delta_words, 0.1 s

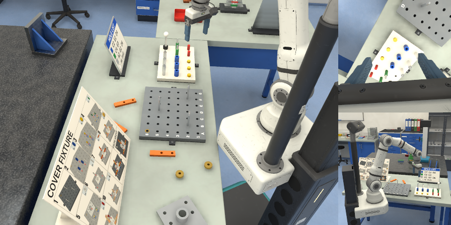R 146 714 1200, 0 100 0, -79 0 -61, 91. Base. Camera 1816, 3 70 71, 100 -4 0

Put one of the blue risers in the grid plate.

R left 20 down 41 away 40 ccw 15 close 35 B499500500
